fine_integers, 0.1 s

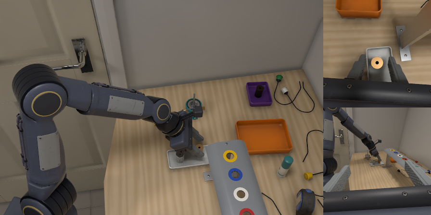R 380 -67 313, -5 99 -9, 98 6 17, 110. L 393 500 53, 56 14 -82, 25 -97 0, 44. Base. Camera 469 -49 999, -19 56 -81, 96 29 -3
37963,-6680,31291,-11405,-14269,-12524,11000,39267,49961,5268,-29064,-3633,-9183,4435,0,0,0

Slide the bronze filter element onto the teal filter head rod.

37966,-6678,31291,-11392,-14275,-12533,11000,39247,49925,4067,-29064,-3627,-9182,4435,12,-5,-5
